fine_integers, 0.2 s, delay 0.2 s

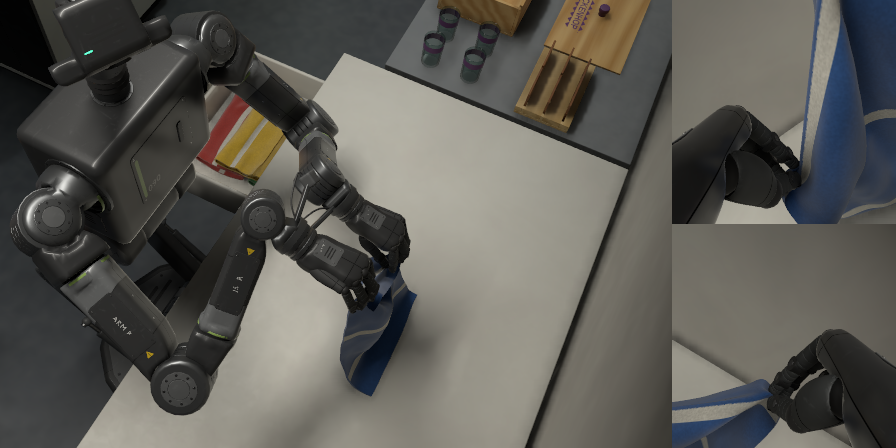R 488 -43 1144, 44 1 -90, 90 1 44, 0, tips 17 37 124, 22 50 125, 7 50 127, -12 47 121, -27 49 109. L 485 95 1009, 34 0 -94, -94 -1 -34, 0, tips 17 -36 125, 22 -53 126, 1 -50 127, -13 -47 122, -27 -49 109. Base. Camera 647 -560 2287, -20 46 -87, 89 46 4
48792,-4278,114421,19645,19794,4570,0,1687,3670,12448,2167,5010,12537,749,5032,12663,-1219,4672,12117,-2719,4898,10921,48510,9478,100862,-20484,20192,-3502,26,1687,-3625,12488,2166,-5317,12641,140,-4985,12659,-1268,-4726,12153,-2731,-4900,10930,0,0,0

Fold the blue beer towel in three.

45070,-4266,110755,19968,20126,3964,0,1964,7239,10622,1887,3163,11612,483,3755,11927,-1216,4708,12155,-2706,4973,10920,44869,9441,97349,-20850,20550,-2906,1,1989,-7292,10620,1909,-3085,11552,519,-3784,12008,-1268,-4720,12150,-2730,-4921,10922,-16,3,0
